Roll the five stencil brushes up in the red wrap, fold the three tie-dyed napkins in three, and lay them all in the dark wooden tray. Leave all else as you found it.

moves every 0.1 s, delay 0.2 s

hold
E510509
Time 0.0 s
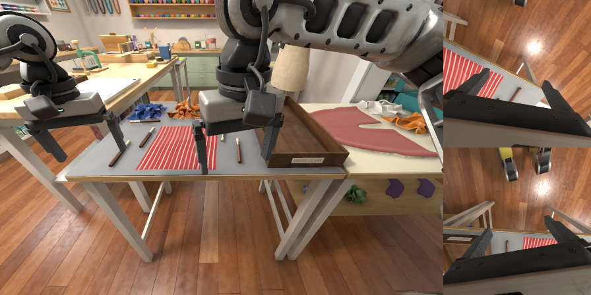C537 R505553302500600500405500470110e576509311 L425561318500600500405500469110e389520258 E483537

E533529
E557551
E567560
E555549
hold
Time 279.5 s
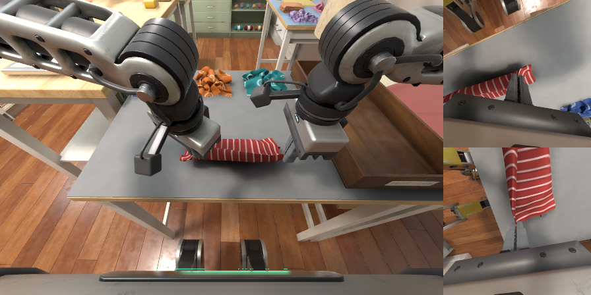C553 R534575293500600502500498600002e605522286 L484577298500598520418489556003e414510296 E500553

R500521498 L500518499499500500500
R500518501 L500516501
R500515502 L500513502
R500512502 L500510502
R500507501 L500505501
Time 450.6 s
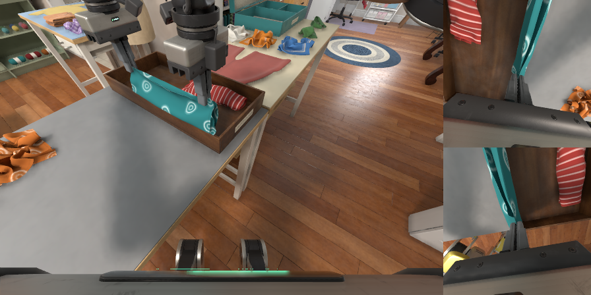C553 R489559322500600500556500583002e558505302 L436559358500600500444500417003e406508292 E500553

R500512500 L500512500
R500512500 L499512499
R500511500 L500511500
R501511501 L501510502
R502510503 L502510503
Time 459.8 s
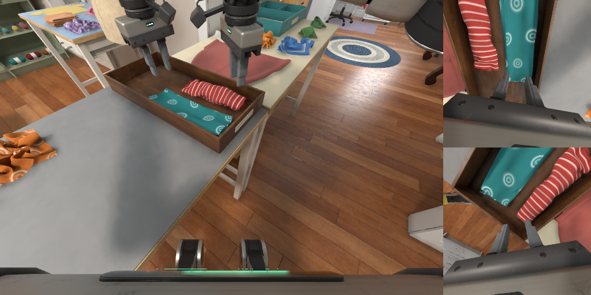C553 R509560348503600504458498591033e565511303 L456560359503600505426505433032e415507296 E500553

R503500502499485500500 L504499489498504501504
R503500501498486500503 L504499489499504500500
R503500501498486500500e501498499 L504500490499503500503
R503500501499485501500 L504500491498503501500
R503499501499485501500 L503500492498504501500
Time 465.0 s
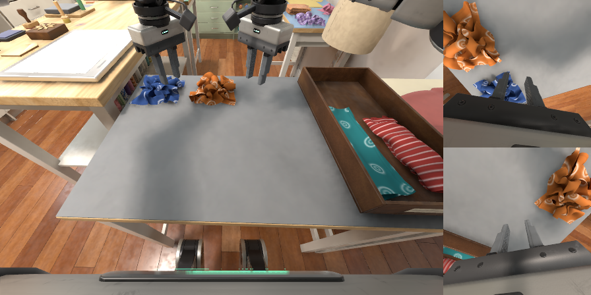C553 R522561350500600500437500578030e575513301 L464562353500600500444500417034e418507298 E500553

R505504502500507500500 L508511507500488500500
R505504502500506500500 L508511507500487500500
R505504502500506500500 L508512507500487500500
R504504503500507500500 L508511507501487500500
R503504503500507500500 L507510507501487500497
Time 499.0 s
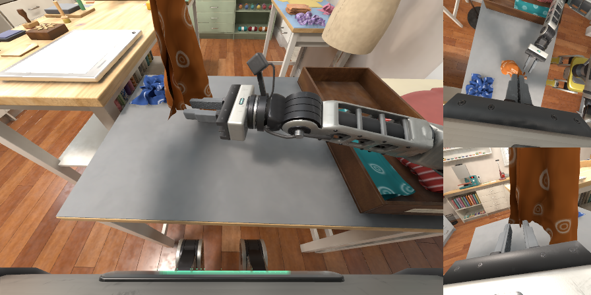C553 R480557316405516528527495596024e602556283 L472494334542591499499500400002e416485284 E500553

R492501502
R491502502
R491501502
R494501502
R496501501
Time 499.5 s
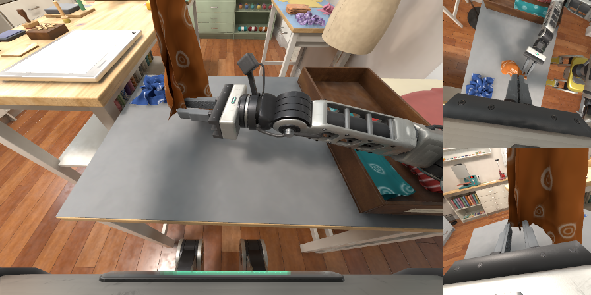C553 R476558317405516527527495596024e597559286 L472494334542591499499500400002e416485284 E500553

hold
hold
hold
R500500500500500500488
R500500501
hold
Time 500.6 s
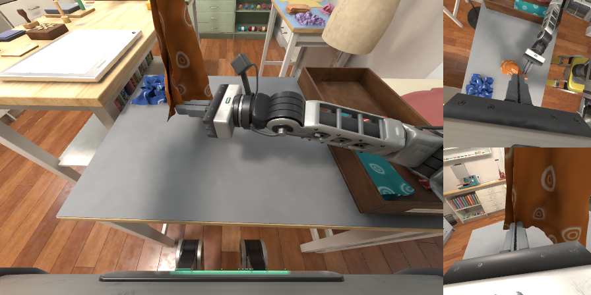C553 R475558318405516528527495596002e596559286 L472494334542591499499500400002e416485284 E500553

hold
hold
R501500501
hold
R500500500
hold
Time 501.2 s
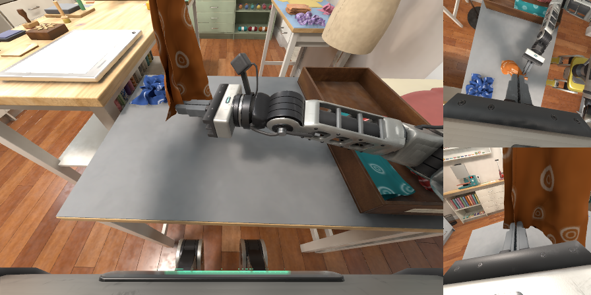C553 R475558319405516528527495596002e596559286 L472494334542591499499500400002e416485284 E500553

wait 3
R502498499500499499500 L500500499
R505497498500499498500 L500500497
R506497497500499497500 L499500496
R507498497499499497500 L499500496
R508498497499499496500e507483501 L499500496
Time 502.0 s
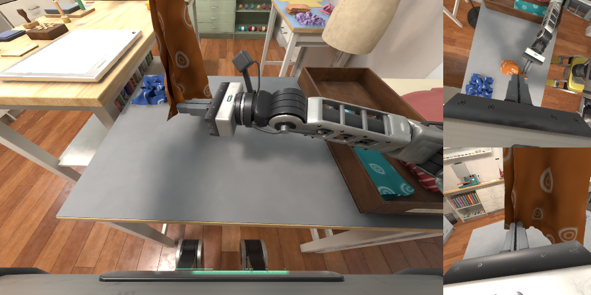C553 R476558318405518527526495596002e598555286 L472494333542591499499500400002e415485283 E500553

R508497496500499496500e508483500 L499499496
R508496495500499496500e509483499 L498499496
R510495496500499496500 L498500495
R511495496499499495500 L498500494
R511495495499499495500 L498499494
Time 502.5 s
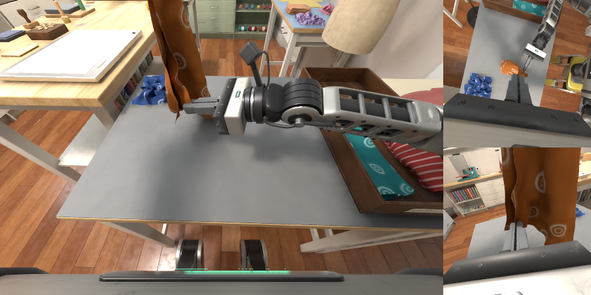C553 R481556316407525525524494597002e603546286 L471494330542591499499500400002e413485282 E500553

R511496495500498495500 L498500494
R512495495500498495500 L497501494
R513494494499498494500 L497501493
R514493494499498494500 L496500493e494498494
R515493494499498494500 L496501493
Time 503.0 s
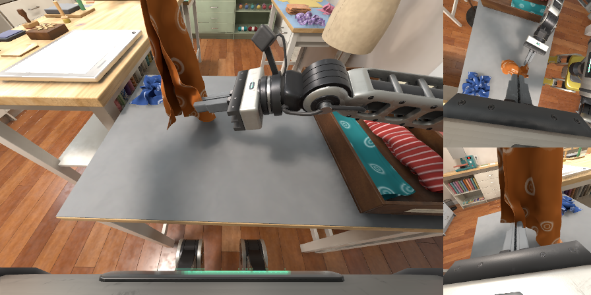C553 R487553313409535522521492598002e608537283 L470494327542591500499500400002e409485280 E500553

R515492494499499494500 L496502492
R515492495499499494500 L496502492
R516491495499498494500 L496502492
R516490495499498494500 L495503492
R516490495499498493500 L495504492
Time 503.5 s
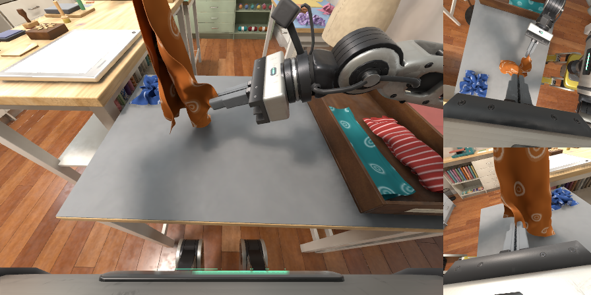C553 R496549310413545519517492598002e613531278 L468495323542591500499500400002e405486277 E500553

R516489494499498493500 L495505491
R517488494499498493500e506488491 L496505491
R516488494499498493500 L496505491
R516488495499498494500 L496506490
R516487496499499494500 L496507490
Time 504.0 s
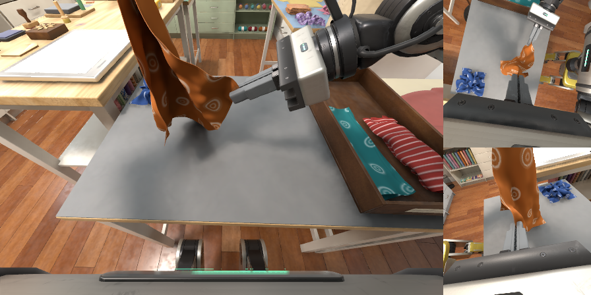C553 R505542307419557515513492599002e616525273 L465498318542591500499500400002e400488274 E500553

R515486496499499493500 L497506490
R514486495499498493500 L498507491
R514486495498498493500 L498507491
R513486495498499493500 L499507490
R512486495499499493500 L500507490
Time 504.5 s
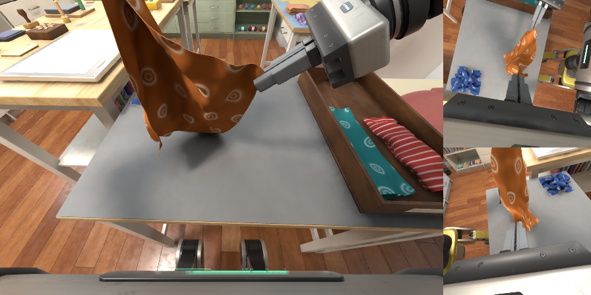C553 R514535304426567512509493599002e617521271 L464502313542591500499500400002e395490271 E500553

R511486496499498494500 L500508491
R511487496498498494500 L500508491
R510488496498499494500 L501507491
R510487496499499494500 L501506491
R509488495499499494500 L502506492e496500494
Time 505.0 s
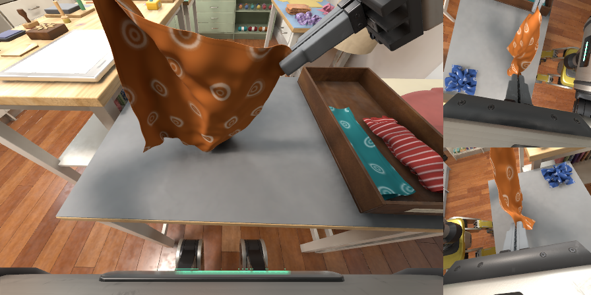C553 R521527302435576508506495600002e616516271 L464506307542591500499500400002e391493269 E500553

R508489495498499494500 L502506492
R508489496498499494500 L502505492
R507489496499499494500 L503505492
R507490496499499495500 L503505492
R506491496499499495500 L503504493
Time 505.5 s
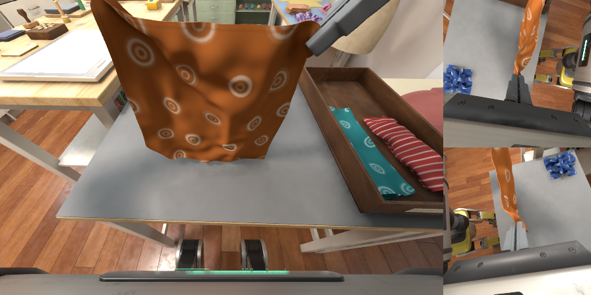C553 R525520299444583505504497600002e614511273 L465509303542591499499500400002e389493267 E500553

R505492497499499495500e497490500 L503503494
R505492497499499496500 L502503494
R506493497499500496500 L502503494
R505494497499500496500 L503503495
R504494497499499497500 L502502495
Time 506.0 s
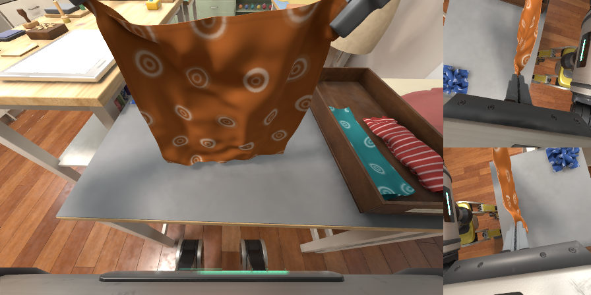C553 R529516297451587503502498600002e612506273 L466511299542591499499500400002e388494266 E500553

R504494497499499497500 L502502495
R504495498499500497500 L502502496
R503497498499500497500 L501501497
hold
R500499500
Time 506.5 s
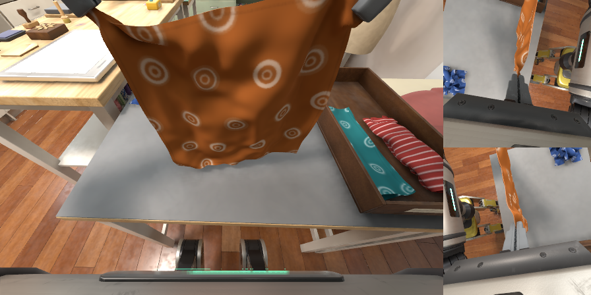C553 R531513296457590501502500600002e610504274 L467512296542591499499500400002e387494265 E500553

hold
L500501500
hold
hold
hold
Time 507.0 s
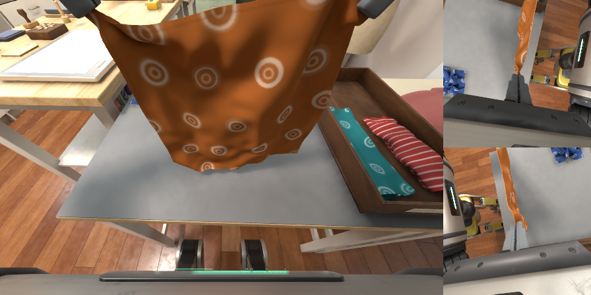C553 R531512296458591500501500600002e610503274 L467513296542591499499500400002e387494265 E500553

hold
hold
hold
hold
hold
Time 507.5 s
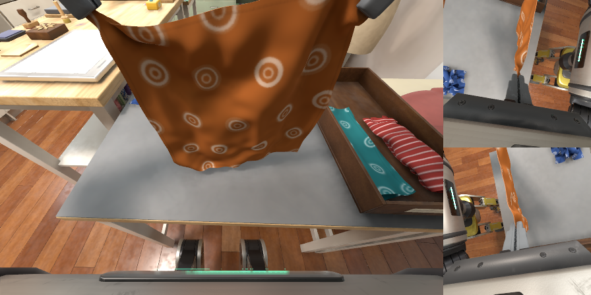C553 R531512296458591500501500600002e610503274 L467513296542591499499500400002e387494265 E500553

hold
hold
hold
hold
hold
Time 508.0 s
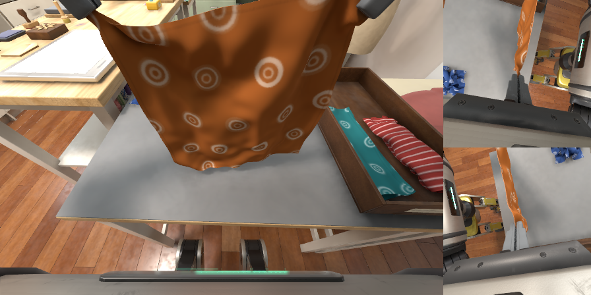C553 R531512296458591500501500600002e610503274 L467513296542591499499500400002e387494265 E500553

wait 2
R501501499 L500501499
R501503497 L499503498
R501504497 L499504498
R502505497 L499505498
R502506497 L498505498
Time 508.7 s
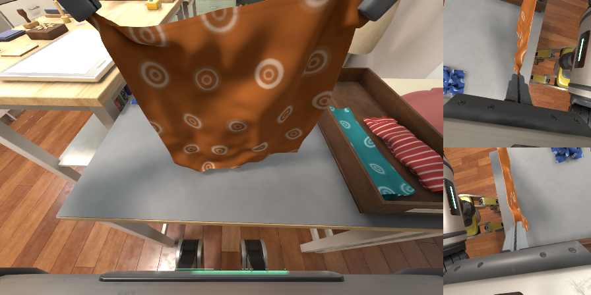C553 R532513295458591500501500600002e611504273 L467513295542591499499500400002e387495265 E500553

R502506498 L498505498
R501506500 L499506500500500501500
R501507503 L500507503500500502500
R501508505500500499500 L500508505
R501508506500500498500 L500509506500500502500
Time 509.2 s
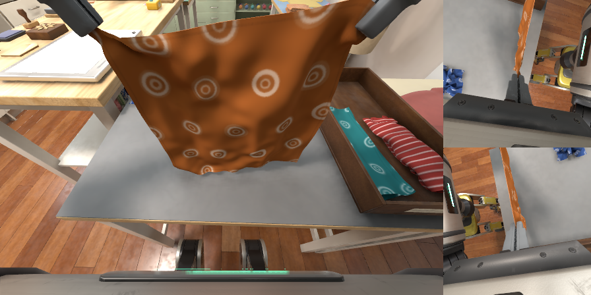C553 R533516294458591500501500600002e612506272 L467516295542591500499500400002e386496265 E500553

R500508507500499498500 L499509507
R500509508500500498500 L500509508500500501500
R500509509500500498500 L500509509500500502500
R500509510 L500509510
R501509511500500499500 L500509511501500502500
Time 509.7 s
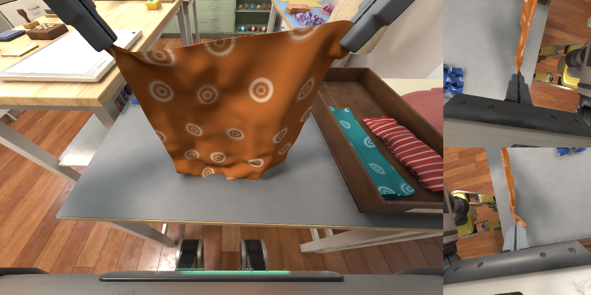C553 R533521298461592500501500600002e612508274 L467521299539592499499500400002e387497267 E500553

R500509512500500498500 L500509512e504498504
R500509513500500498500 L500509513500500502500
R500509514500500498500 L500509514
R501510514 L500510514500500502500
R500510513500500498500 L500510513
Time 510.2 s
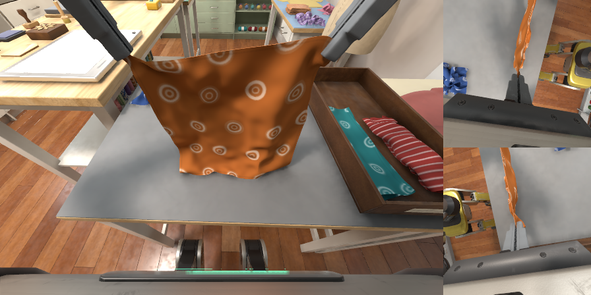C553 R533526305464593500501500600002e610509277 L467527306536593500499500400002e389497270 E500553

R500511513500500498500 L500511512500500502500
R500511513500500497500 L500511513500500503500
R501511513501500497500 L500511513500500503500
R501512512501500497500e496500504 L500512513501500503500
R500513512500500497500e495500505 L500513513501500503500
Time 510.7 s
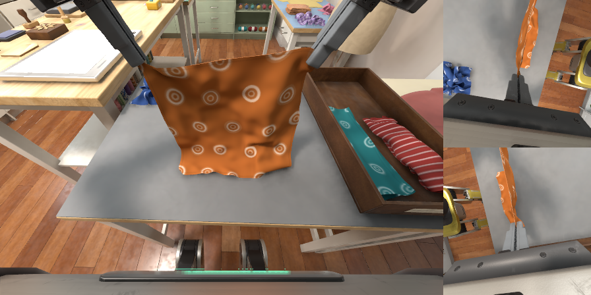C553 R533532312468595500501500600002e608511280 L467533313532595499499500400002e392498274 E500553

R500512513500500497500e494500506 L501513513500500503500
R500513513500500497500 L500513513500500503500
R501513513500500497500 L500513513500500504500
R500513513500500497500 L500513513500500504500
R500513513500500497500 L500512513500500503500
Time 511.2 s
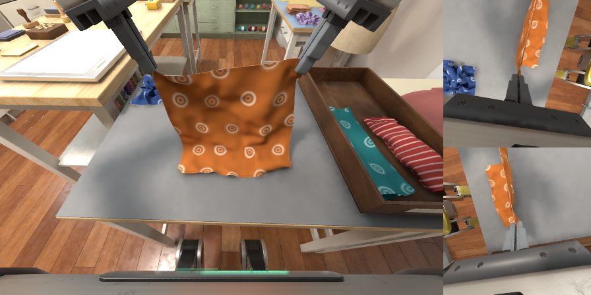C553 R533539319474596500501500600002e605511284 L467540320526597500498500400002e396499279 E500553

R500513513500500496500 L500513513501500503500e507499506
R500513514500500496500 L501513513501500503500
R501513513500500497500 L501513513500500503500
R501514513500500497500 L500514514500499503500
R500514514500500497500 L500514514500500503500
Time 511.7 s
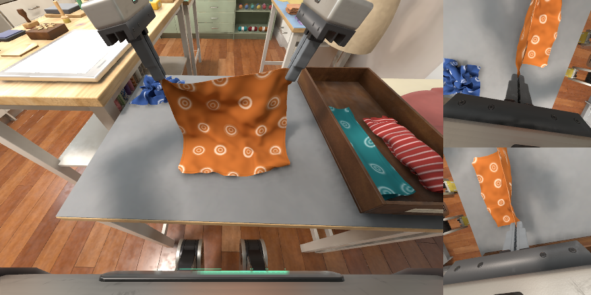C553 R533547327480598500501500600002e601513288 L467547328520598500498500400002e400500284 E500553

R500513514500500497500 L500513514501500503500
R500513513501500497500 L500513513501500503500
R500513512500500497500 L500513512500500503500
R500512512500500497500 L500512512500500503500
R500511512500500497500 L500511512500500503500
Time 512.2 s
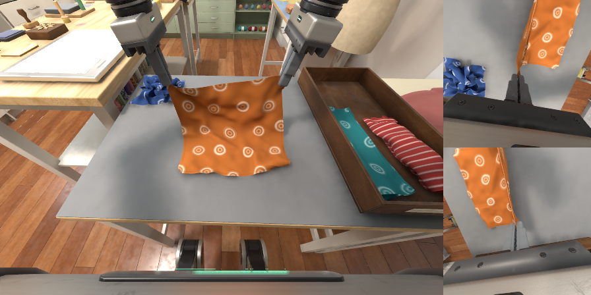C553 R533554334486599500501500600002e597515291 L467554335514599500499500400002e405502289 E500553

R500510511 L500510511500500503500
R500510510500500498500 L500511510
R500511510 L501511510501500501500
R500510510501499498500 L500510510501500502500
R501509509500499498500 L500509509500500502500
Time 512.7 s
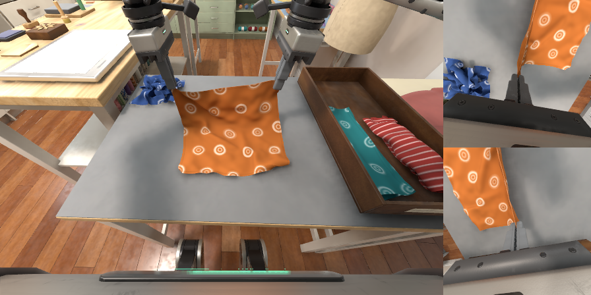C553 R533560340490600500501500600002e592517295 L467561341509600500499500400002e409505292 E500553

R500508508500500498500 L500508508500500502500
R500507507 L500506507
R500505505500500498500 L500505505500500501500
L500503503500500501500
R500500501
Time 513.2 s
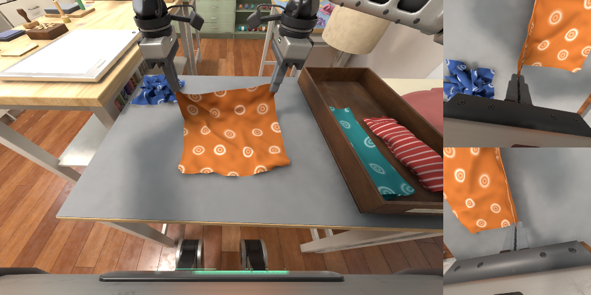C553 R533565345493600500501500600002e589519297 L467565346506600500499500400002e413506295 E500553

hold
hold
R500500500
hold
hold
L500499500
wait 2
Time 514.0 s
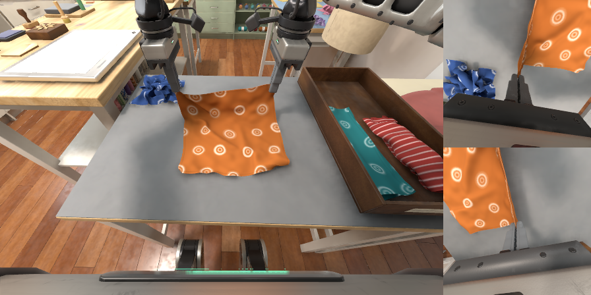C553 R533565345495600500501500600002e589518297 L467566346505600500498500400002e413506295 E500553

hold
R500501502 L501501502
R500501505 L501501505500500501500
R500501507500500499500 L500501507
R500501508 L499501508500499501500
R500501509500500499500 L500502508
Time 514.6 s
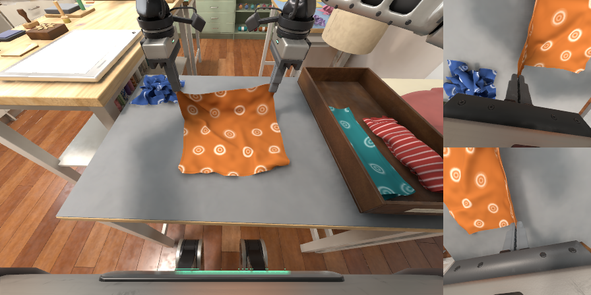C553 R533566347495600500501500600002e588519297 L467566348504600500498500400002e415507296 E500553

R501502509500500499500 L501502509500500501500
R500502509 L500502510
R500502510500500499500 L500501509500500501500
R500502510 L500501509
R500501509501500499500 L500501509500500501500
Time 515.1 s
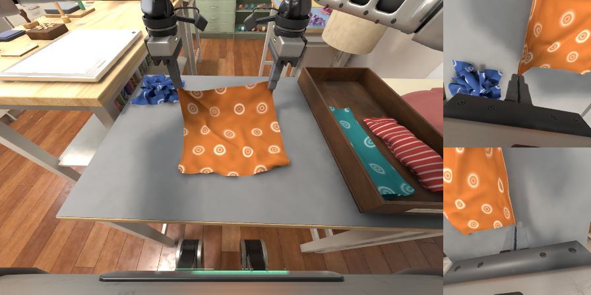C553 R534566352497600500501500600002e584519299 L467567353503600500499500400002e419508298 E500553

R500501509 L500502509
R500502509 L500502509501500501500
R500502510 L500502510
R501501510500500499500 L501501510
R500502510 L500501510
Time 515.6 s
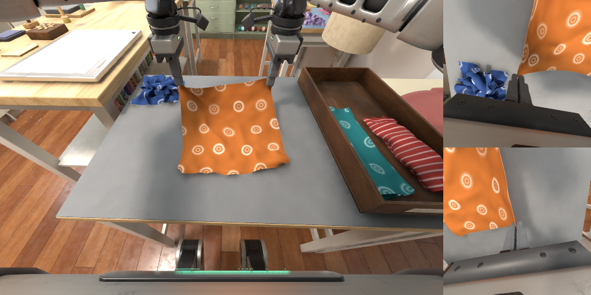C553 R534567357498600500502500600002e579519301 L467567358501600500499500400002e424510300 E500553

R500502510 L500502510500500501500
R500501509 L500502509
R500501508 L501501508
R500501506500499499500 L500500506
R500501505 L500501505
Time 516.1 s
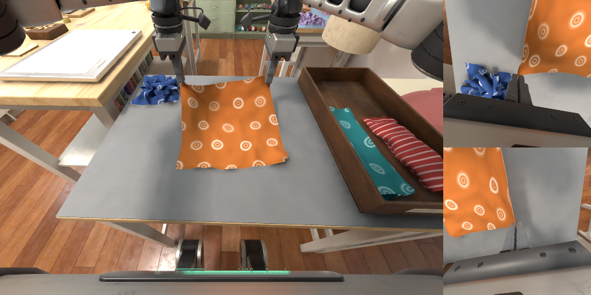C553 R534568362499600500502500600002e574520303 L467568363500600500499500400002e429512302 E500553

L500501503500500501500
hold
hold
hold
hold
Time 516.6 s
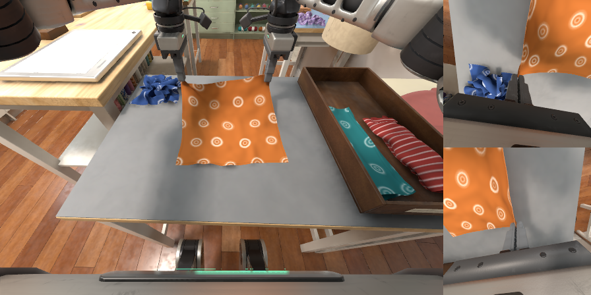C553 R534569364500600500501500600002e573520303 L467569365500600500499500400002e431513303 E500553

L500500499
R501500496 L500500495
R501500493501500500500 L501500491501500500500
R502500491 L501500487e486491494
R502501489 L502501484501500499500
R503501487501500500500 L502501483501500499500
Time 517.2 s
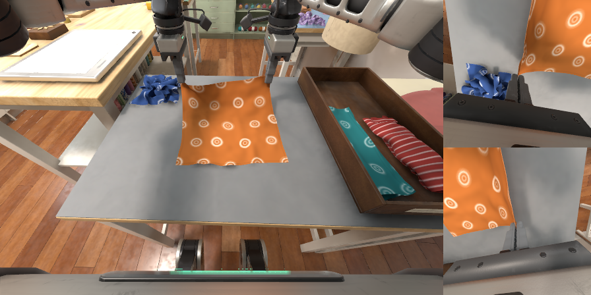C553 R534569361500600501501499600002e576520302 L468569361499600501499501400002e427510301 E500553

R503501487 L502501483
R503501487501501500500 L502501483501500500500
R502501487 L502501484
R503501487501500500500 L502501485501500500500
R503502487 L503502486501500500500
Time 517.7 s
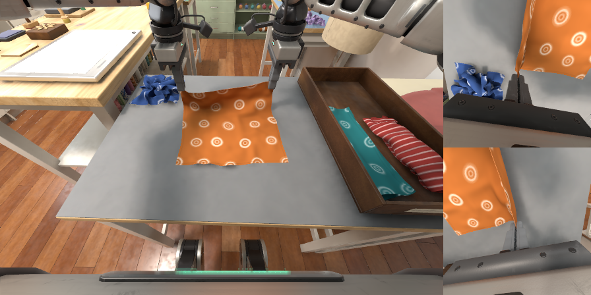C553 R536569354500600503502497600002e584520299 L469569352500600503499503400002e419507298 E500553

R504503487501500500500 L503503487501500500500
R504503487e512497493 L503503488501500500500
R503504487501500500500 L502503488502500500500
R501504487502500500500 L502504487
R501505487 L501505487501500500500
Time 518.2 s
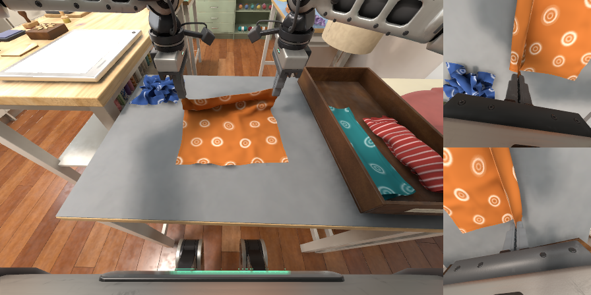C553 R537571347500600506502494600002e591519296 L470571344500600506499506400002e415506296 E500553

R501506488502499500500 L500506488502500500500
R500507488 L499508488502500500500
R499508488502500500500 L500508488502500500500e494497496
R500509488502500500500 L500509488502500500500e494497496
R500510489502500500500 L500509489502500500500e494499497
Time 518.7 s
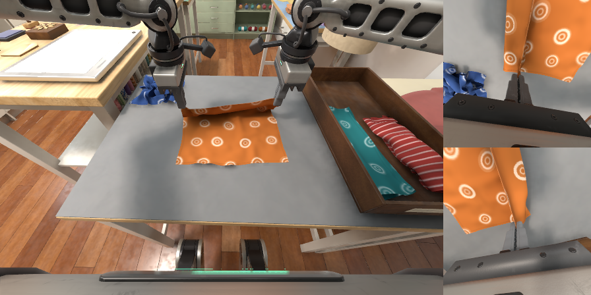C553 R538574340500600510502490600002e596520293 L471574337500600510499510401002e411505294 E500553

R500510490502500500500 L500510490502500500500
R500510491502500500500 L500511491502500500500
R500511492502500500500 L500511491502500500500
R500511492503500499500 L499511492502500500500
R499511493 L500511493502501500500
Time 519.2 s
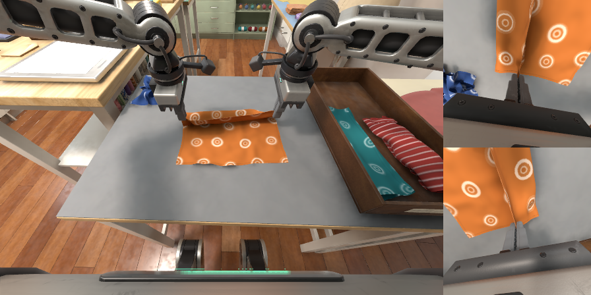C553 R538580335500599514502486599002e600523290 L471580332500599514499514401002e409506293 E500553

R500510494502500500500 L500509494502500499500
R501508496 L500508496
R500507497 L500508497501500500500
R500507498 L500508497
R500507497 L500507497500500500495
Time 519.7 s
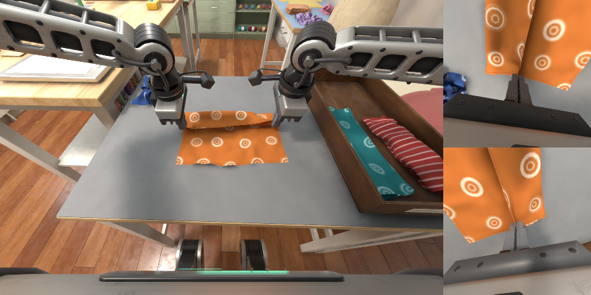C553 R538585332500599517502483599002e601525289 L471585329501598517499517402002e408507293 E500553

R500506498 L500505498
R500504499 L500504499
hold
hold
hold
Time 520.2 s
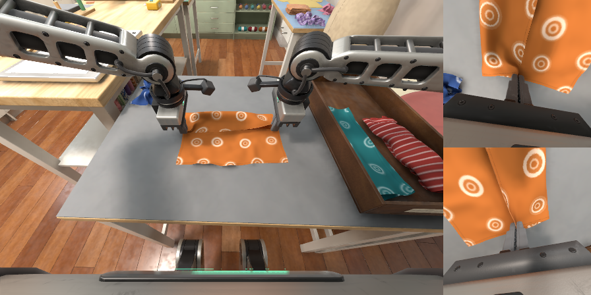C553 R538588331501599517502483598002e602526289 L471588328501598518499518402002e408508293 E500553

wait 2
R499501498499500500510 L500501498498500501510
R499500497498500500514 L500501497497501501514
R500499497498499501500 L500501496497501501500
R500498496498499501500 L500499496497500501500
R500499495497500500500 L500499496497500500500
R500500496496500500504 L500500495496500500504
